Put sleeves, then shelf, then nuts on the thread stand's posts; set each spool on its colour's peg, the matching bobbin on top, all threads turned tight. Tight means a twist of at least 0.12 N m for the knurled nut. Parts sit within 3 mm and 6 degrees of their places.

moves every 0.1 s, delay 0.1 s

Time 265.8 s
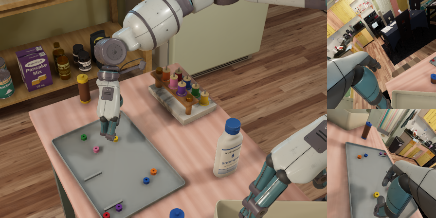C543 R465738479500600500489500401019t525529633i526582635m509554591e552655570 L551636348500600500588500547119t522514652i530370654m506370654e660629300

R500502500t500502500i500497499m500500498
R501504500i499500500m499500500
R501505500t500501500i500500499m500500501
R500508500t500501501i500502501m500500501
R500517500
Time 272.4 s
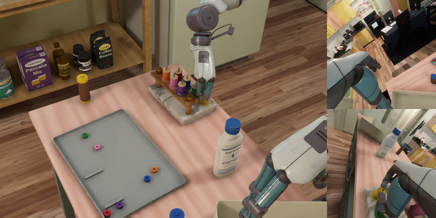C543 R538732519500600498496498400005t525539633i527573635m509555581e607627617 L551636348500600500588500547119t522514652i530370654m506370654e660629300

Rt500499500i500502500
Rt500498500
Rt500494500i499506500m500500501
Ri499510500m500499506
Rt499497500i498509500m500500507
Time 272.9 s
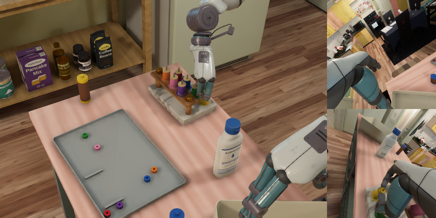C543 R538732519500600498496498400010t525535633i527577635m509555581e607627617 L551636348500600500588500547119t522514652i530370654m506370654e660629300

Rt499500500i499503500m500500507
R500495500m500500506
R500488500
R500475499
R500460499m500500501e515497505
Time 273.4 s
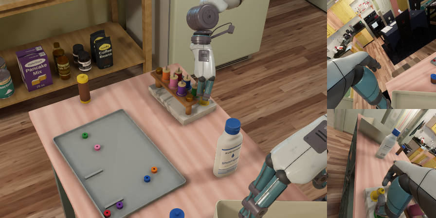C543 R538729519500600498496498400016t524533633i526584635m509555592e609626618 L550636348500600500588500547119t522514652i530370654m506370654e660629300

R496453493
R489456481500499500500
R481470468
R474493459500498499500
R471510454
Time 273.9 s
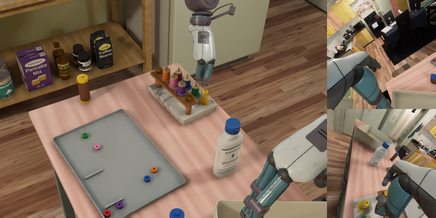C543 R533709510499600499497499400016t524533633i526584635m509555592e602629615 L551636348500600500588500547119t522514652i530370654m506370654e660629300

R470516453500498500500
R472517454
R473517454500499501500
R473517454500498501500
R472518454500498501500e457517464
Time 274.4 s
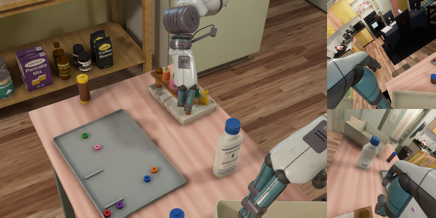C543 R520717488501600499500499400016t524533633i526584635m509555592e581638603 L550636348500600500588500547119t522514652i530370654m506370654e660629300

R471519454500498501500
R471518454
R472520455500499501500
R472518455500499501500
R475523459500498501500e471515459
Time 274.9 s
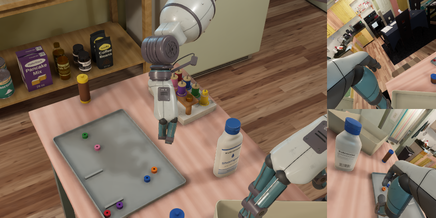C543 R504727461501600499504499400016t524533633i526584635m509555592e557650578 L550637348500600500588500547119t522514652i530370654m506370654e660629300

R480532466
R486534478
R494529490
R498518499
hold
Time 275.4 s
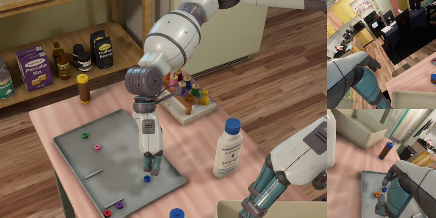C543 R496741448500600500505500400016t524533633i526584635m509555592e550657566 L550637348500600500588500547119t522514652i530370654m506370654e660629300

hold
hold
R500501500
hold
R500501500
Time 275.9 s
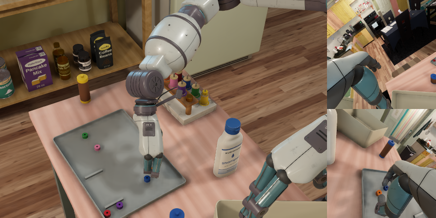C543 R497743448500600500505500400016t524533633i526584635m509555592e550657566 L551636348500600500588500547119t522514652i530370654m506370654e660629300

R500507500
R501514500500499500500
R501515500
R499512500
R499507500
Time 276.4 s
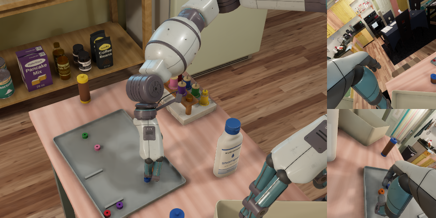C543 R497747448500600499506499400016t524533633i526584635m509555592e550659565 L551636348500600500588500547119t522514652i530370654m506370654e660629300

hold
Ri500500501
hold
Rt500501500i500499501
Rt500505500i500496500
R500501501
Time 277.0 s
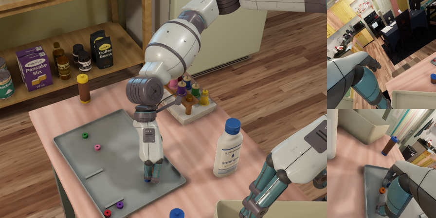C543 R497748448500600499506499400015t524533633i526583635m509555592e550660565 L551636348500600500588500547119t522514652i530370654m506370654e660629300

Ri500496500
Ri500496501
Rt500501500i500496501
Rt500502500i500496501
Rt500503500i500496500
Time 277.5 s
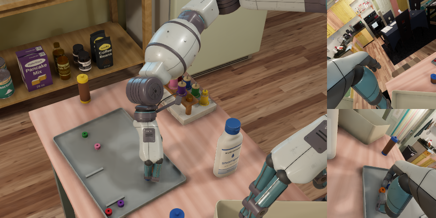C543 R497748448500600499506499400007t524538633i526576635m509555592e550660565 L551636348500600500588500547119t522514652i530370654m506370654e660629300

Rt500499500i500500501
Rt500501499i500499499m500500499
R500500500t501502499i501498499m500499496
R500495500t501504499i501497499e499494501
R500488501m500500496
R500473504500501500500i500497499m500500496
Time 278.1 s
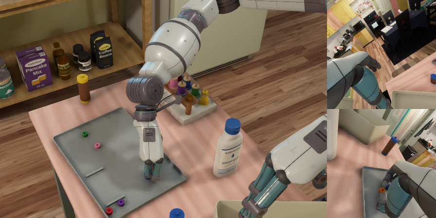C543 R497747448500600499506499400004t524539633i527574635m509554589e550659565 L550636348500600500588500547119t522514652i530370654m506370654e660629300

R501463512500502500500t500503499m500500496
R503462528500504500500i500496499m500500496
R505472544500505500500m500500496
R506479553500506500500e528480541
R506481555499506500500m500501498e530480540
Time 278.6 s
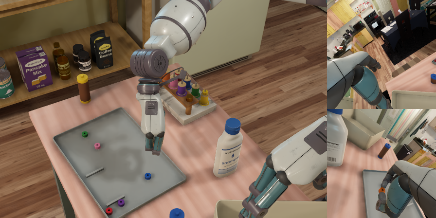C543 R498731462499600500500500400004t524539633i527574635m509554582e556651577 L551637348500600500588500547119t522514652i530370654m506370654e660629300

R506481555500507499500
R507484555500507499500
R506481554500507499500
R507481554500507499500
R507482554500507499500
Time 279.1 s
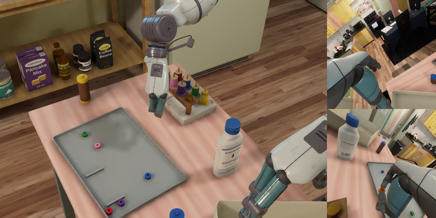C543 R501720493499600499486499401005t524539633i527574635m509555581e577640600 L551636348500600500588500547119t522514652i530370654m506370654e660629300

R506482555500507500500
R506482555501507500500
R506482554501507499500
R506482553500506499500
R506484549500505500500e533488516
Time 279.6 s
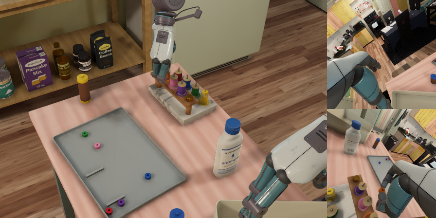C543 R504711522499600499474499404005t524539633i527573635m509555581e597630613 L551636348500600500588500547119t522514652i530370654m506370654e660629300

R504494536e522495510
R502504520
R500506508501501499500
hold
hold
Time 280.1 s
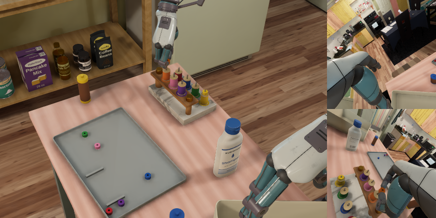C543 R505710533499600500471499404005t524539633i527573635m509555581e603629616 L550636348500600500588500547119t522514652i530370654m506370654e660629300

hold
hold
hold
R499503500
R498505499499500500500
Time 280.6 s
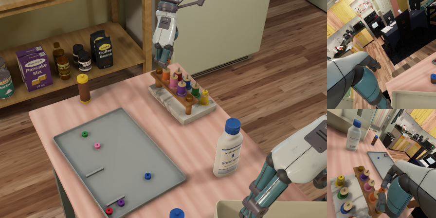C543 R505710533499600500471500404005t524539633i527573635m509555581e603629616 L551636348500600500588500547119t522514652i530370654m506370654e660629300

R499507499
R500507500
R500509501499500501500
R500511501
R500511501
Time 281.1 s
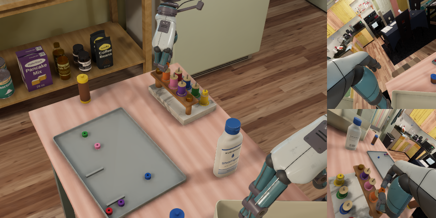C543 R505714532499600498471498404005t524539633i527573635m509555581e602629616 L551636348500600500588500547119t522514652i530370654m506370654e660629300

R500509500
R500505500
R500502500
hold
hold
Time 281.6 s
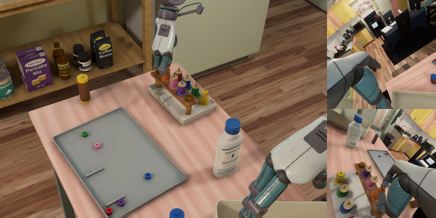C543 R505717532499600498471498404005t524539633i527573635m509555581e602630615 L551636348500600500588500547119t522514652i530370654m506370654e660629300

Rt500502499i500498499
Rt501500500i500499500
Rt500499500i500501500
hold
Rt500499500i500502500
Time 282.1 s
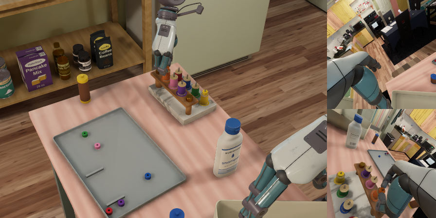C543 R505717532499600498471498404006t524538633i527574635m509555581e602630615 L551636348500600500588500547119t522514652i530370654m506370654e660629300

Rt500499500
Rt500494501i499506500m500500501
Rt500493500i499510500m500499506
Rt500496500i499510500m500500507
Rt500500499i499504500m500500507
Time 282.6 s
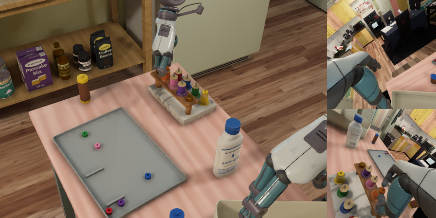C543 R505718532499600498471498404017t524532633i526584635m509554586e602630615 L551636348500600500588500547119t522514652i530370654m506370654e660629300

R500496500t500501500i500499500m500500506
R500488500t500501500i500498500
R496480495m500500503
R489475487
R480484477500501499500
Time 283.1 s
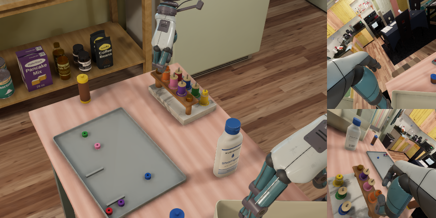C543 R504712531498600498471497404015t524533633i526583635m509554592e602629616 L551636348500600500588500547119t522514652i530370654m506370654e660629300

R471503469500503499500
R466518463500503500500
R465523462500503500500
R466522462501503500500
R466521462501504501500
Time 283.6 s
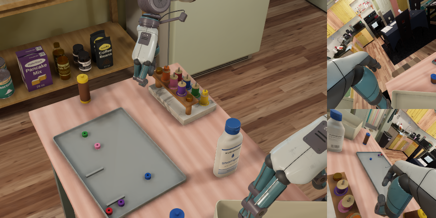C543 R487717512500600498466499406015t524533633i526583635m509554593e581638604 L550637348500600500588500547119t522514652i530370654m506370654e660629300

R466521462500504501500e463515470
R466522463500503501500e464513468
R466522463500503501500
R466524462501504501500
R465523462501504501500
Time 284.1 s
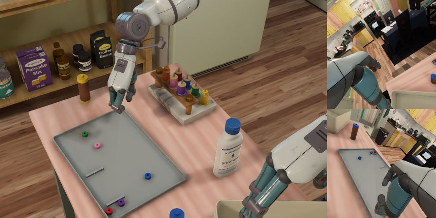C543 R471727494501600499461499408015t524533633i526583635m509554593e566644590 L551637348500600500588500547119t522514652i530370654m506370654e660629300

R465522462500503501500
R467522464500503501500e471515459
R468522465501503501500e474513458
R474520471e480512464
R484518483
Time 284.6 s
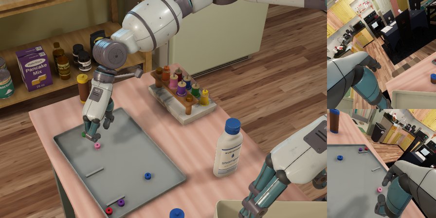C543 R453739473501600500456500410015t524533633i526583635m509554593e549655564 L550636348500600500588500547119t522514652i530370654m506370654e660629300

R494514494500501501500
R499507500
hold
hold
hold
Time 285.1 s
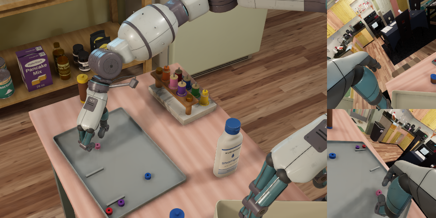C543 R452742472500600499455500411015t524533633i526583635m509554593e548657562 L551636349500600500588500547119t522514652i530370654m506370654e660629300

R499508500
R500514500500500501500
R500516500
R500511500
R500506500
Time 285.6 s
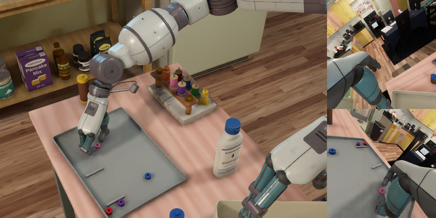C543 R451748472499600500455499411015t524533633i526583635m509554593e548659561 L550636348500600500588500547119t522514652i530370654m506370654e660629300

hold
hold
R500501500t500503500i500497500
Rt500504500i500496500
Rt500504500i500496501
Rt500503500i500496501
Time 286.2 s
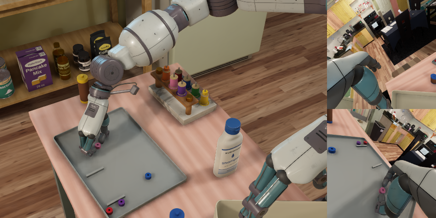C543 R451749472499600499455499411012t524535633i526581635m509554593e548660561 L551636348500600500588500547119t522514652i530370654m506370654e660629300

Ri500496501
Rt500502500i501495500
Rt500502500i501495500
Rt500499500i500498500
Rt500500499m500500499
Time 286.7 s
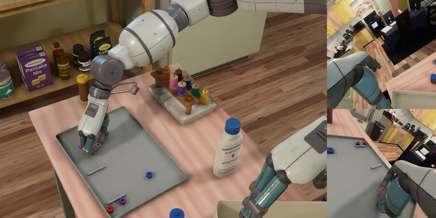C543 R451749472499600499455499411005t524538634i527574635m509554593e548660561 L551636348500600500588500547119t522514652i530370654m506370654e660629300

Rt500502498i500498499m500499496
R500498500i500499499
R500494500t500504499i500497499m500500496
R502484502m500500496
R506473506m500500496e504483514
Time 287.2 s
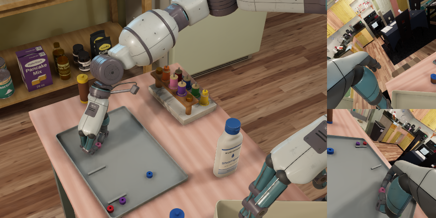C543 R452748472499600500455499411005t524539632i527574635m509554589e548659561 L550636348500600500588500547119t522514652i530370654m506370654e660629300

R516468514m500500496
R529472523t501503499m500500496
R537478531
R539479533m500501498
R539479533
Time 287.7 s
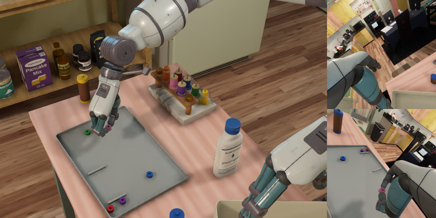C543 R462734481499600500455499411004t524539633i527574635m509554582e556650576 L551637348500600500588500547119t522514652i530370654m506370654e660629300

R539479533
R540479532
R540480532
R540480533
R539480533500500498500
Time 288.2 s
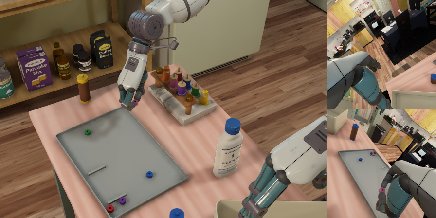C543 R482723498498600500455499411005t524539633i527574635m509555581e574642597 L551636348500600500588500547119t522514652i530370654m506370654e660629300

R539479533
R539479533
R539480532e543483525
R538481531e544486522
R530487526
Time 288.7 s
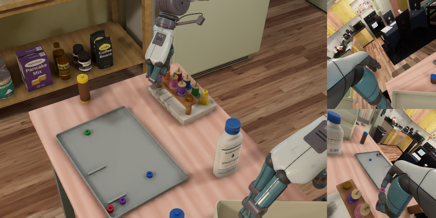C543 R504711517499600500455499411005t524539633i527574635m509555581e600630615 L551636348500600500588500547119t522514652i530370654m506370654e660629300

R519499517
R508506507
R501505502
hold
R500500500
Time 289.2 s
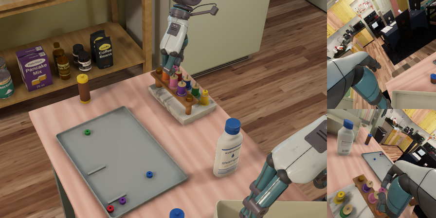C543 R511710523500600500455499411005t524539633i527574635m509555581e606628617 L551636348500600500588500547119t522514652i530370654m506370654e660629300

hold
hold
R500502500
R499505500
R499507500
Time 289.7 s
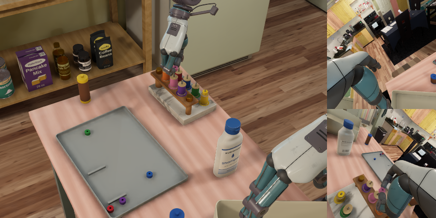C543 R512711523500600500455500411005t524539633i527574635m509555581e606628617 L551636348500600500588500547119t522514652i530370654m506370654e660629300

R499508501
R500510501499500501500
R500512501
R500511501
R500509500
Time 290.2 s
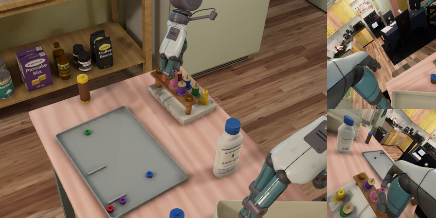C543 R511716524499600499455499411005t524539633i527574635m509555581e605629617 L551636348500600500588500547119t522514652i530370654m506370654e660629300

R500505500
hold
hold
Rt500502500i500498500
Rt500499500i500499500
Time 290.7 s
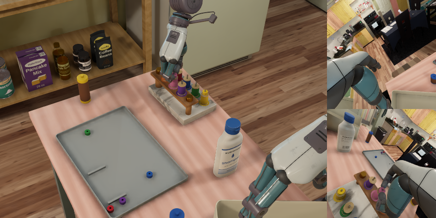C543 R511718524499600499455498411005t524539633i527574635m509555581e605629617 L551636348500600500588500547119t522514652i530370654m506370654e660629300

Ri500501500
hold
Rt500499500i500502500
hold
Rt500495500i499506500m500500501
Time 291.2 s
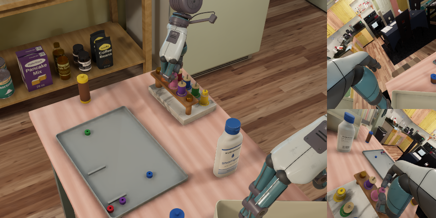C543 R511718524499600499455498411007t524537633i527575635m509555581e605629617 L551636348500600500588500547119t522514652i530370654m506370654e660629300

Rt500494500i498510500m500499505
Rt500496500i498511500m500500507
Rt500499500i499504500m500500507
R500496500i500499500m500500506
R500488500m500500504
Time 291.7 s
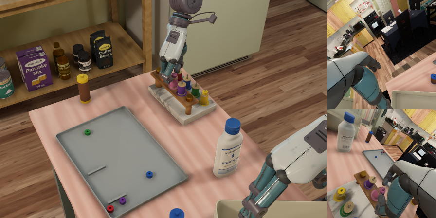C543 R511718524499600499455499411017t524532633i525586635m509554588e605629617 L551636348500600500588500547119t522514652i530370654m506370654e660629300

R499479493
R496473481i500500501m500500501
R492482467500499500500m500500501
R489500455499498500500
R487515448
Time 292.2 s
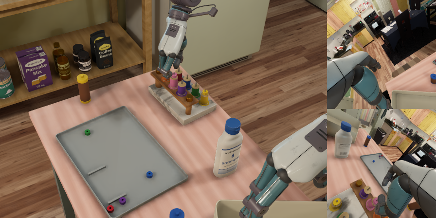C543 R509708514499600498456498410016t524533633i526584635m509554593e598631614 L551636348500600500588500547119t522514652i530370654m506370654e660629300

R486519447499499501500
R486518448499498501500
R488517448498498501500
R488517448498498502500
R488518447e463515470
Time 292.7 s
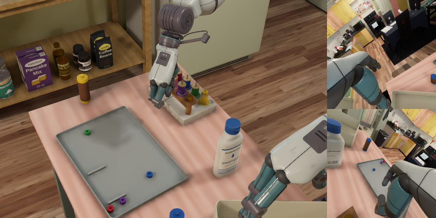C543 R503717489499600497458497409016t524533633i526584636m509554593e581638603 L550636348500600500588500547119t522514652i530370654m506370654e660629300

R487518447499498501500e463514467
R487518447498498501500e465515465
R487518448e468516465
R488519449499499502500
R489523453499498502500
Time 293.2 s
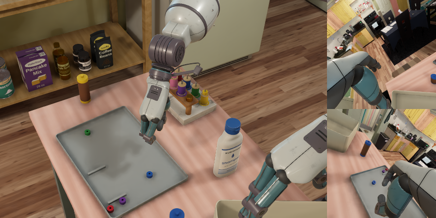C543 R497727459498600494461494408016t524533633i526584636m509554593e559648581 L550637348500600500588500547119t522514652i530370654m506370654e660629300

R490531461
R493534474499499501500
R497530489
R499518499
R501508502
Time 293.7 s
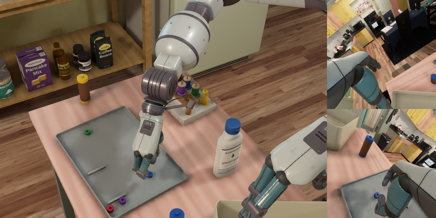C543 R493742444497600493463493407016t524533633i526584636m509554593e553656570 L550637348500600500588500547119t522514652i530370654m506370654e660629300

hold
hold
hold
R500508500
R500514500e499502497
